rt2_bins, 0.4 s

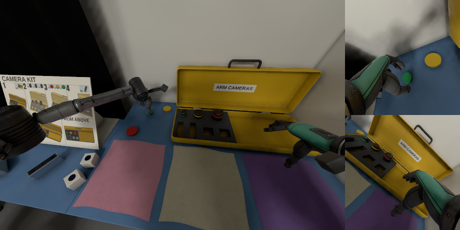R 438 -287 868, 21 5 -98, 96 15 21, 96, tips 15 -12 123, 21 106 124, 4 106 125, -13 107 122, -28 104 102. L 660 223 793, 0 0 -100, -94 -34 0, 55, tips 15 -12 124, 24 -82 125, 6 -82 125, -10 -40 66, -22 -39 60. Base. Head 8 30. Camera 190 13 1208, 72 12 -69, 14 -99 -3

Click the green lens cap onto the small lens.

0 128 128 128 128 128 128 0 128 128 128 128 128 128 128 128 128 128 128 128 128 128 128 128 128 123 128 128 128 108 128 128 128 128 128 128 128 128 128 128 128 128 128 128 128 128 128 128 128 128
